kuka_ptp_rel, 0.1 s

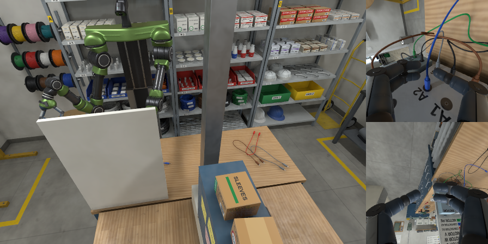R joints 49 18 137 7 -106 -142, 432 -500 362, 47 17 -87, -34 94 0, 22, tips 0 -20 130, 12 19 130, -12 18 131. L joints -21 44 59 1 -93 -70, 704 -107 195, 10 -70 -71, 11 72 -69, 22, tips 0 20 130, 12 -19 131, -12 -19 130. Torso joints 748. Base. Camera 1506 174 1113, -78 9 -63, 14 99 -3

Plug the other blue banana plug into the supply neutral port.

L: PTP_REL {A1 -0.21, A2 -2.94, A3 5.37, A4 -0.68, A5 -2.04, A6 -0.82}
L: GRIP(21.6)
